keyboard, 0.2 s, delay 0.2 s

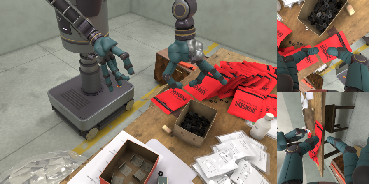R -26 602 851, 69 47 -55, -36 88 29, 29, tips 0 -30 232, 37 164 207, 0 28 235, -37 164 206. L 256 574 724, 18 96 -20, -98 17 -9, 29, tips 0 30 208, 37 -164 206, 0 -27 210, -37 -164 207. Camera 691, 3 65 76, 100 -5 0

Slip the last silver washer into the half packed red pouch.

L> d23 r2 s12 i3 e7 x1
